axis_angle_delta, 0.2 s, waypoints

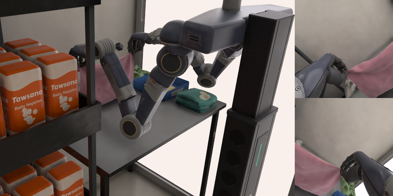R 553 -49 1058, 46 5 -88, 88 9 47, 0, tips 17 45 121, 20 59 125, 5 57 124, -13 54 121, -28 55 109. L 553 248 1058, 47 -5 -88, -88 9 -47, 0, tips 16 -44 122, 21 -58 125, 4 -57 124, -13 -53 122, -28 -55 109. Base. Camera -556 1014 1560, 61 -66 -44, -71 -70 6

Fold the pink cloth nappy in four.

right position: -2.1 0.0 -1.1; rotation: -0.13 0.99 -0.03 1.5; thumb: 0.1 1.1 -0.4; index: 0.0 -1.1 -0.4; middle: 0.0 -0.4 -0.2; ring: 0.0 0.1 0.0
left position: -2.1 0.1 -1.2; rotation: 0.03 1.00 0.00 1.6; gripper: 0.0; thumb: 0.1 -1.0 -0.4; index: -0.1 0.9 -0.3; middle: 0.0 0.5 -0.2; little: 0.0 0.0 0.0
base: 0.0 0.0 0.0
